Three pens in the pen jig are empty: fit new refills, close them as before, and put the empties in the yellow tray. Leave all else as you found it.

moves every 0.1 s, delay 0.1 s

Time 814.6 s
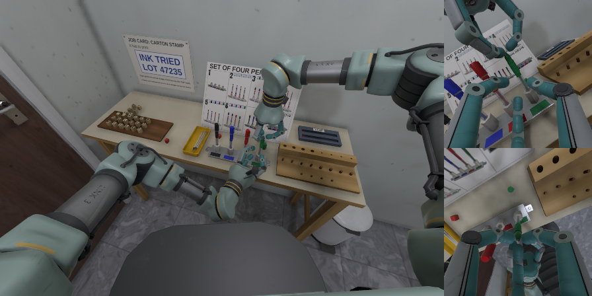C548 R536613368500600500548500412014t500485632i513508632m487507632e587535324 L528628359553500585585500447036t500526647i522487647m478487646e440589321

R499499499500419500500
R500499499500419500500
R500498498500419500500
R499498499500420500500
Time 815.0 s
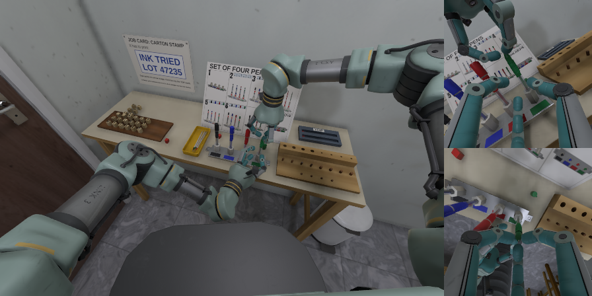C548 R536613368500600500598500480014t500485632i513508632m487507632e587533324 L528628359553500585585500447036t500526647i522487647m478487646e440589321

R499498499500420500500
R499499499500419500500
R499500499500422500500
R499505498500436500500
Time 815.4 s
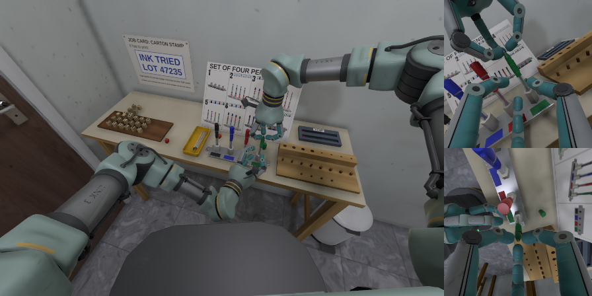C548 R536613368500600500578500562014t500485632i513508632m487507632e586532324 L528628359553500585585500447036t500526647i522487647m478487646e440589321

R499509498500453500500
R499509498500472500500
hold
hold
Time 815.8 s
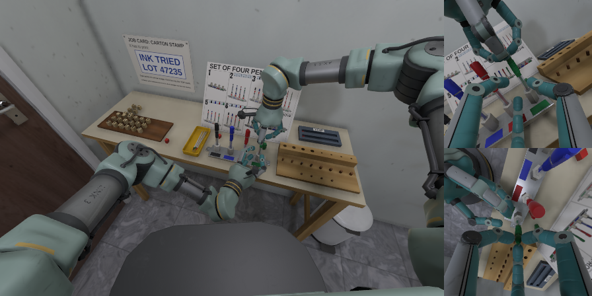C548 R536616368500600500538500592014t500485632i513508632m487507632e586533324 L528628359553500585585500447036t500526647i522487647m478487646e440589321

hold
hold
hold
Rt500505500i496497500m504498500
hold
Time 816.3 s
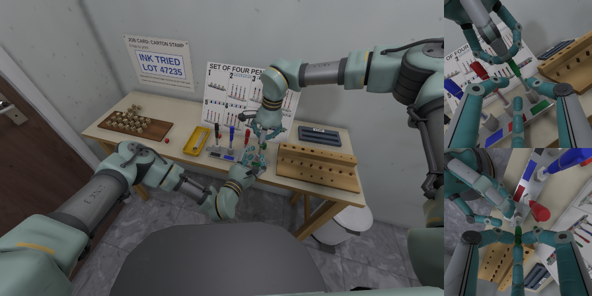C548 R536616368500600500536500593012t500486632i512507632m488507632e586533324 L528628359553500585585500447036t500526647i522487647m478487646e440589321

Ri496497500
Rt500502498i496498497m503498497
Rt500508493i488493489m512493490
Rt500514488i481489481m519489482
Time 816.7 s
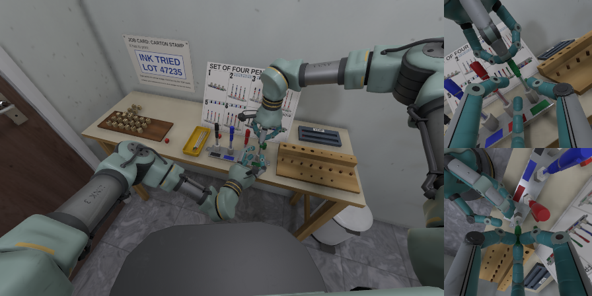C548 R536616368500600500536500593007t500489632i509506632m490506632e586533324 L528628359553500585585500447036t500526647i522487647m478487646e440589321

R500497499500504500500t500516487i480488480m520488480
R499494499500512500500t500516488
R499493499500527500500i478489480m519487481
R499494499501548500500e497498501
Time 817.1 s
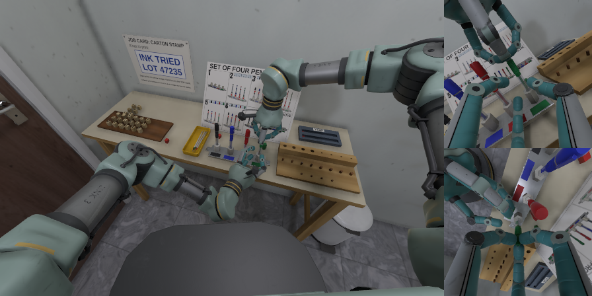C548 R535615368500600500546500589007t500489632i510505632m491507631e586533324 L528628359553500585585500447036t500526647i522487647m478487646e440589321

R500496499501564499500
R500497498500574500500
R499498498500578500500
R499498498500580500500
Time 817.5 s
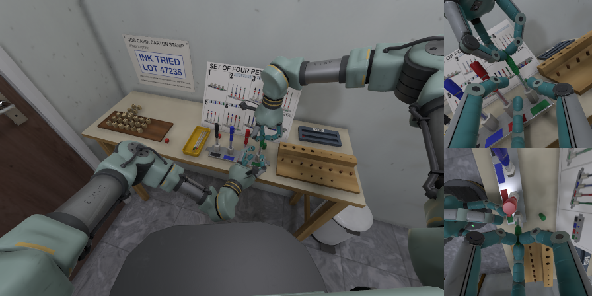C548 R536615368500600500593500536006t500489632i510505632m491507632e586532324 L528628359553500585585500447036t500526647i522487647m478487646e440589321

R499498499500581500500
R499498499500581500500
R499498499501581500500
R499498498500580500500
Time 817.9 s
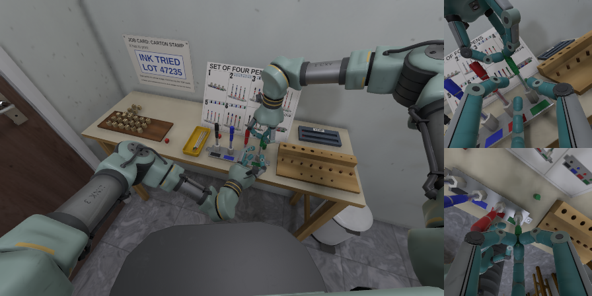C548 R536614368500600500588500452006t500489632i510505632m491507632e587534324 L528628359553500585585500447036t500526647i522487647m478487646e440589321

R499498498500580500500
R499498499500580500500i478490479m518486480
R499498499500581500500
R499498499500581500500
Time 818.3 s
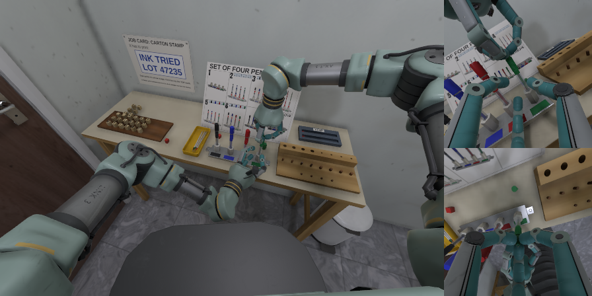C548 R536614368500600500521500402006t500489632i510505632m491507632e588536324 L528628359553500585585500447036t500526647i522487647m478487646e440589321

R499499498500576500500
R499499498500569500500
R499499498500559500500
R499498499500551500500
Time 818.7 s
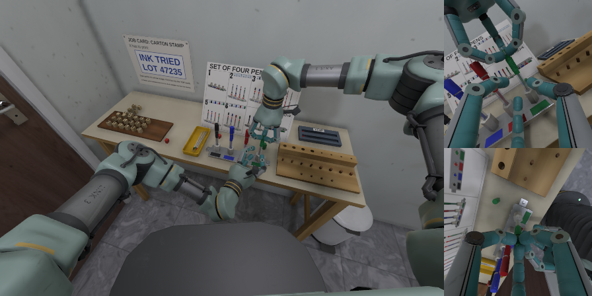C548 R536614368500600500446500416006t500489632i510505632m491507632e589539324 L528628359553500585585500447036t500526647i522487647m478487646e440589321

R499498499500544500500
R499498499500541500500e498502501
R499498498500539500500i477491479m518485480
R499498498500539500500
